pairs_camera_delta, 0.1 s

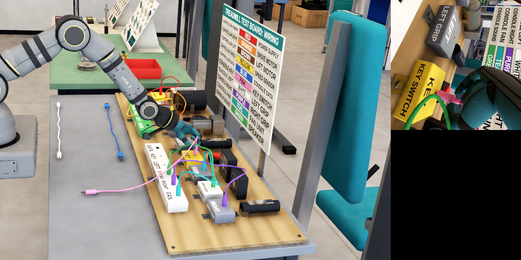R 9 55 1627, 61 79 -5, 46 -31 83, 10, tips 15 24 90, 14 55 91, 5 37 64. Base. Camera 1542, 7 -92 -38

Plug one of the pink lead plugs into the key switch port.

position x=+1 y=-3 z=-1 rotation rx=+0.5 ry=-0.3 rz=+0.9 grip=-1 thumb thumb_x=+0 thumb_y=+1 thumb_z=+0 index index_x=+0 index_y=+0 index_z=+0 middle middle_x=+0 middle_y=-1 middle_z=+1 | base forward=+0 left=+0 turn_left=+0.0
